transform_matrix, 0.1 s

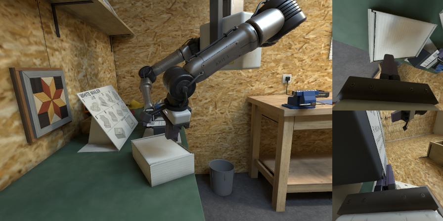R 533 -56 88, 54 84 0, 0 0 100, 0. L 612 275 143, -5 -34 -94, -15 -93 34, 0. Base. Camera 910 721 343, -52 -82 -22, -84 55 -6
right matrix: -0.841 -0.001 0.541 0.533 0.541 0.001 0.841 -0.056 -0.001 1.000 0.000 0.088; gripper: 0.000
left matrix: 0.988 -0.146 -0.051 0.612 -0.154 -0.928 -0.339 0.275 0.002 0.343 -0.939 0.143; gripper: 0.000
base: 0.000 0.000 0.000

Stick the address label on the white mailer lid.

right matrix: -0.841 -0.002 0.541 0.533 0.541 0.003 0.841 -0.056 -0.003 1.000 -0.001 0.099
left matrix: 0.988 -0.147 -0.053 0.612 -0.156 -0.928 -0.338 0.275 0.001 0.343 -0.939 0.143
